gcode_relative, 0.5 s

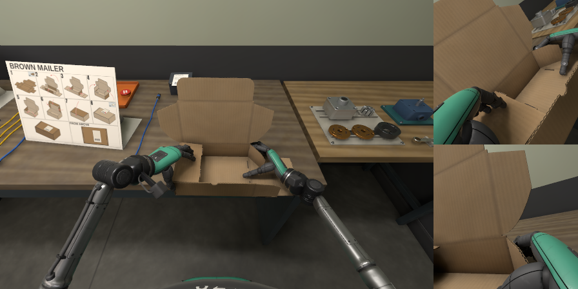R 498 -115 24, 28 84 -46, 91 -8 40, 96, tips 32 -10 123, 21 97 126, 4 106 125, -13 107 122, -28 104 102. L 416 105 73, 16 -23 -96, -83 49 -26, 96, tips 18 11 123, 20 -100 126, 4 -110 125, -12 -108 121, -28 -104 103. Base. Head 0 46. Camera 92 -1 552, 68 0 -74, 0 -100 0

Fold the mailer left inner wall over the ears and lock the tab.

T1 G91 G1 X0.0 Y0.0 Z0.0 A0.0 B0.0 C0.0 S95.6
T1 M100 (thumb) 0.3 -1.0 -0.1
T1 M100 (index) 0.4 -1.6 0.7
T2 G91 G1 X-0.6 Y12.5 Z1.9 A5.9 B-1.1 C-15.1 S95.5
T2 M100 (thumb) 1.8 4.1 -0.5
T2 M100 (index) 0.9 -1.1 -0.2
T2 M100 (middle) -0.3 2.9 -0.2
